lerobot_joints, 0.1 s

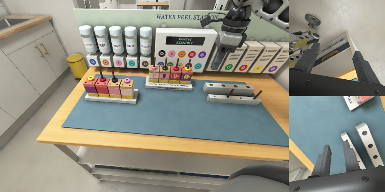R joints 94 76 -78 97 -87 106 -26, 407 -421 208, 1 1 -100, 74 -67 0, 24. L joints 91 111 -57 130 113 -115 -47, 201 418 254, 0 0 -100, 95 33 0, 64. Torso joints 419. Base. Head -20 45. Camera 117 -28 444, 67 -24 -71, -34 -94 0
{"right_j1.pos": 94.4, "right_j2.pos": 75.6, "right_j3.pos": -77.6, "right_j4.pos": 96.7, "right_j5.pos": -86.6, "right_j6.pos": 106.0, "right_j7.pos": -26.0, "right_grip.pos": 21, "left_j1.pos": 90.8, "left_j2.pos": 111.0, "left_j3.pos": -57.0, "left_j4.pos": 129.7, "left_j5.pos": 113.1, "left_j6.pos": -115.4, "left_j7.pos": -47.0, "left_grip.pos": 59, "t1.pos": 418.6, "forward.pos": 0.0, "left.pos": 0.0, "turn_left.pos": 0.0, "pan.pos": -20.0, "tilt.pos": 44.9}

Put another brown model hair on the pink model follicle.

{"right_j1.pos": 93.6, "right_j2.pos": 83.0, "right_j3.pos": -76.5, "right_j4.pos": 93.6, "right_j5.pos": -88.3, "right_j6.pos": 106.9, "right_j7.pos": -36.8, "right_grip.pos": 21, "left_j1.pos": 90.8, "left_j2.pos": 110.9, "left_j3.pos": -57.0, "left_j4.pos": 129.7, "left_j5.pos": 113.1, "left_j6.pos": -115.4, "left_j7.pos": -47.0, "left_grip.pos": 59, "t1.pos": 418.7, "forward.pos": 0.0, "left.pos": 0.0, "turn_left.pos": 0.0, "pan.pos": -19.9, "tilt.pos": 44.9}
